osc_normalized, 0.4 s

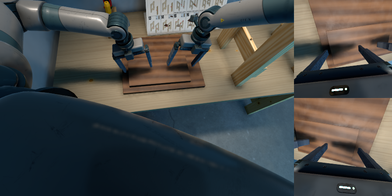R 588 29 81, -10 18 -98, 46 -86 -20, 128. L 481 230 79, 10 -18 -98, 47 -86 20, 128. Base. Head 22 68. Camera 108 23 705, 34 14 -93, 38 -92 0

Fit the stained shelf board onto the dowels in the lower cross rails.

[-0.022, 0.040, -0.133, 0.023, 0.016, 0.002, -1.00, 0.022, -0.052, -0.125, -0.026, -0.004, 0.001, -1.00, 0.000, 0.000, 0.000, 0.000, 0.000]
